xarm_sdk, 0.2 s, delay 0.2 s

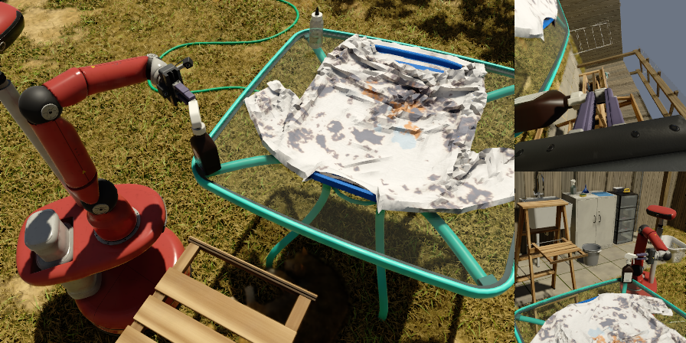R 428 -4 921, 40 -92 1, -1 0 100, 16. Camera 413 -899 1633, 13 63 -77, 96 -28 -7
arm.set_servo_cartesian([428.0, -4.0, 921.4, 89.6, -0.4, 23.4])
arm.set_gripper_position(123)

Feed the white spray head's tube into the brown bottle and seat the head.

arm.set_servo_cartesian([431.0, -8.0, 927.3, 92.3, -0.5, 23.3])
arm.set_gripper_position(0)
